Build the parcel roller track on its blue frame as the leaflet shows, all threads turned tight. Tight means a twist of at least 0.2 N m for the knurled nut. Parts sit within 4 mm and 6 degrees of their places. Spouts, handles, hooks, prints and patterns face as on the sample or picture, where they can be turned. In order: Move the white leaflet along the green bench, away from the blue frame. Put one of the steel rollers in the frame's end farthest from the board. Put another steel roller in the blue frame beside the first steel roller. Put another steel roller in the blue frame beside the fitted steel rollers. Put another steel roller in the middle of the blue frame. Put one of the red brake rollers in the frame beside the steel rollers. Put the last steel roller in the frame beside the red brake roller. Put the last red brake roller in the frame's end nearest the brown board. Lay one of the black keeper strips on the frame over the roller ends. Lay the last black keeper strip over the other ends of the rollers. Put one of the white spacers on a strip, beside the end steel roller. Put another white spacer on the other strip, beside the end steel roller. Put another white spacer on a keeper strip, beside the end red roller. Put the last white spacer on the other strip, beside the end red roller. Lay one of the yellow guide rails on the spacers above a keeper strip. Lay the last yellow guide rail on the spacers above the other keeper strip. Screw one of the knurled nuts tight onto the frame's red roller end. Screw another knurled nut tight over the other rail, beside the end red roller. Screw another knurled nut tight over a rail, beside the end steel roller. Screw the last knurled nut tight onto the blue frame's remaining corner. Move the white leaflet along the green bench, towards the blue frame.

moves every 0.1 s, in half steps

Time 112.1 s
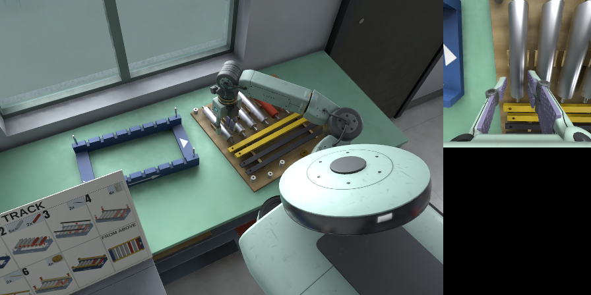C555 R516760456500600500582500557039e598708419

R500520500
R500510500
hold
hold
R500500500500500500483
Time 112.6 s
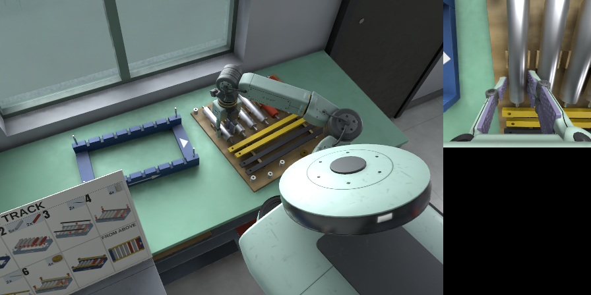C555 R516762456500600500582500557039e599709419

hold
hold
hold
hold
hold
